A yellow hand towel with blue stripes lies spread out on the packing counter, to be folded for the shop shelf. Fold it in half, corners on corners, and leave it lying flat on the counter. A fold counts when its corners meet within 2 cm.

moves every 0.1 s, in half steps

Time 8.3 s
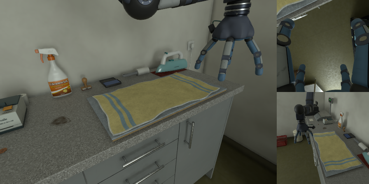C526 R569534358503600501582498443150t500414647i586500647m500586647r414500647e502485346

Rt500501500m500499500r501500500
Rt500502500m500496501r504500501
Rt500522507m500494502r516500505
Rt500525507m500494501r516500504
Rt500525506m500495501r516500504
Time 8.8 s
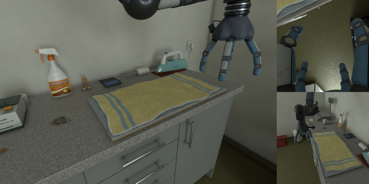C526 R568534358503600501582498443128t500436653i586500647m500579648r429500651e502485346

Rt500521502m500496500r516500503
Rt500515501m500495500r516500502
Rt500511499m500495500r516500501
Rt500508499m500495500r516500500
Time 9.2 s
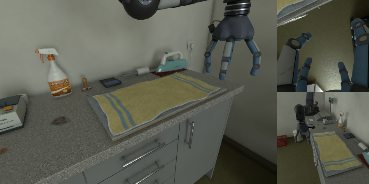C526 R568534358503600501582498443103t500455654i586500647m500573648r447500653e502485346

Rt500507498m500495500r516500499
Rt500507498m500495500r516500499
Rt500507497m500495500r516500498
Rt500508497m500495500r516500497
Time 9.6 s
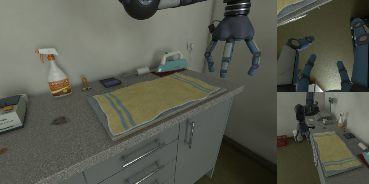C526 R568534358503600501582498443087t500464651i586500647m500567648r466500652e502485346

Rt500509496m500495499r515500496
Rt500507496m500496499r515500495 B500498502
Rm500496499r515500494 B501494508
Rm500495499r514500494 B502489516
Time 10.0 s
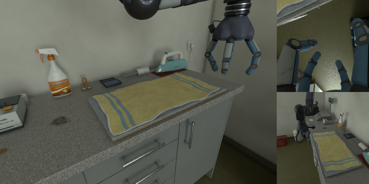C526 R569535359503600501583498444074t500472647i586500647m500562647r482500647e503485346

Rr514500493 B504483525
Rr513500492 B505477533
Rr513500492 B507471541
Rr512500491 B508466548
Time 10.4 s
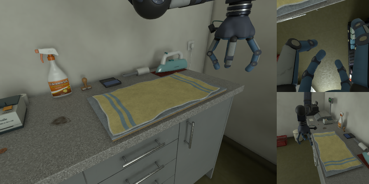C526 R574535364503600501589498454070t500472647i586500647m500559647r500500637e508485345

Rr512500491 B509461555
Rr511500490 B510458561
Rr510500490 B511454566
Rr510500489 B512451571
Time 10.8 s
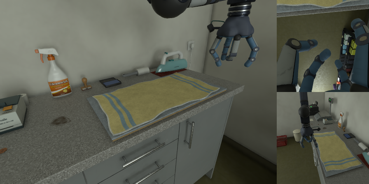C526 R579535373503600501595498468070t500472647i586500647m500559647r512500626e519485343

Rr509500489 B513448575
Rr507500490 B514445578
Rr504500492 B515443581
Rr502500494 B516443583
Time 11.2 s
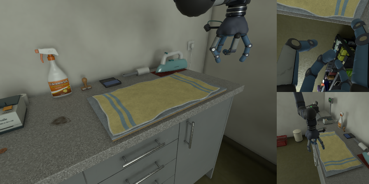C526 R586535389502600502600498494070t500472647i586500647m500559647r521500613e533485344

Rr501500495 B516442584
Rr501500495 B515442584
Rr500500495 B515443583
Rr500500495 B515444581
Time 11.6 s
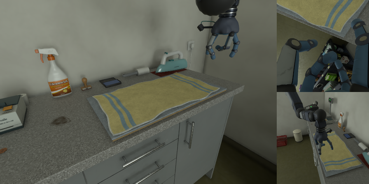C526 R587535406502600502598498519070t500472647i586500647m500559647r522500607e548485349

Rr500500495 B514445578
Rr500500495 B513448575
Rr500500495 B513451571
Rr500500495 B512454567
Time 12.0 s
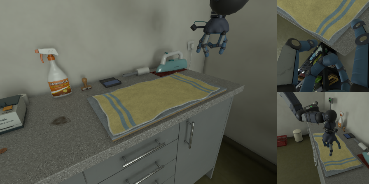C526 R585534420501600503591498540070t500472647i586500647m500559647r522500601e559485356

Rr499500495 B510457561
Rr499500495 B509462555
Rr499500496 B508467548
B506472541
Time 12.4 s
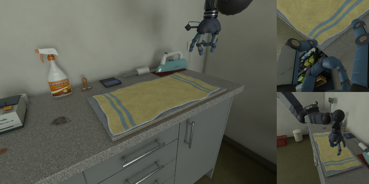C526 R582534430501600503584498554070t500472647i586500647m500559647r521500595e567485364

B504477533
B503482525
B503488517
B502494508
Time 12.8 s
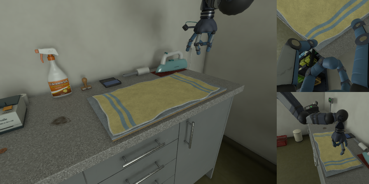C526 R580534434500600503580498560070t500472647i586500647m500559647r521500594e570485367

hold
hold
hold
hold
Rt500511501
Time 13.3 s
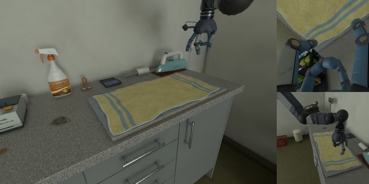C526 R580534434500600503580498560070t500472647i586500647m500559647r521500594e570485368

Rt500509502
Rt500509502
Rt500513498
Rt500512497
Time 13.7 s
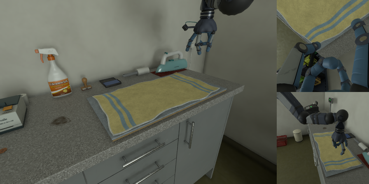C526 R580534434500600503580498560058t500485648i586500647m500559647r521500594e570485368

Rt500509497
hold
hold
hold
R502502501
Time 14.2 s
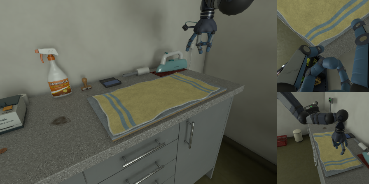C526 R580535434500600503580498560049t500494645i586500647m500559647r521500594e570485368

R507512498504506499500
R516530495509514499500
R524550489516522497500
R532564485522530496500
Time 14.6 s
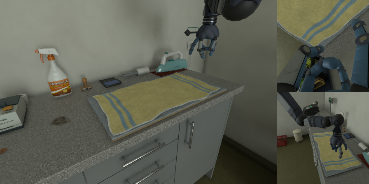C526 R583540434502600509585493552049t500494645i586500647m500559647r521500594e571489363

R536574473528536498500
R535576467535542502500
R528572458538544506500
R519562452539544510500
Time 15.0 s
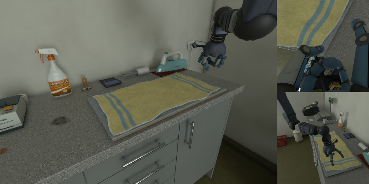C526 R590556428507595530597486522049t500494645i586500647m500559647r521500594e571501344

R510548449540544514500
R498534447540540519500
R491520449536536520500
R487510454530530518500
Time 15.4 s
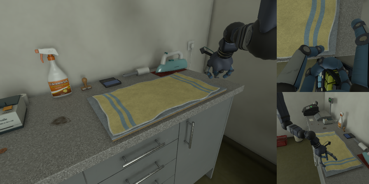C526 R591564416508583554599499487049t500494645i586500647m500559647r521500595e566507321

R486504464524522516500
R487500473517514512500
R493498487511508505500
hold
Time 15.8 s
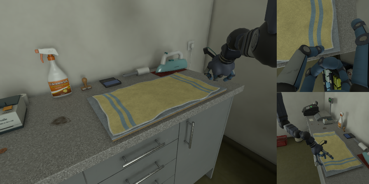C526 R588564412508577563597508477049t500494645i586500647m500559647r521500595e562508310

R500500500
hold
hold
R498512512
R498526527
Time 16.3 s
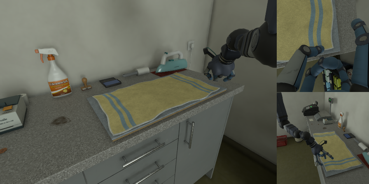C526 R588564412508577563597508477049t500494645i586500647m500559647r521500595e562508311

R498534539499500502500
R498538541
R496534539
R497528530
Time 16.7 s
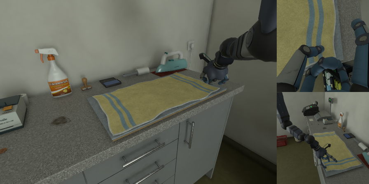C526 R588572421507578563597509477049t500494645i586500647m500559647r521500594e565508319

R499520523
R500514515
R498508508
hold
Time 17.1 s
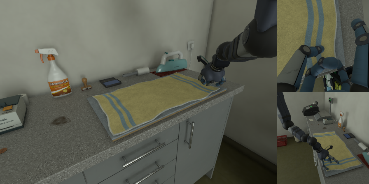C526 R587575424507578563597509477049t500494645i586500647m500559647r521500594e566507324

hold
hold
R500502500
R502506501
R502510501
